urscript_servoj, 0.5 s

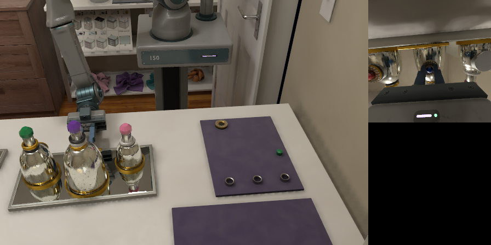R joints 65 72 19 114 120 70 -13, 546 -271 76, 99 8 -11, -8 100 0, 19. Torso joints 601. Base. Camera 1304 -46 769, -77 6 -63, 7 100 0
servoj([1.1416, 1.2517, 0.3285, 1.9816, 2.0917, 1.2211, -0.2192])
rq_move(212)
set_torso([0.601])
set_base([0.000, 0.000, 0.0000])

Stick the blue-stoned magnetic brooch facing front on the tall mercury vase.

servoj([1.1404, 1.2448, 0.3308, 1.9838, 2.0934, 1.2180, -0.2159])
rq_move(215)
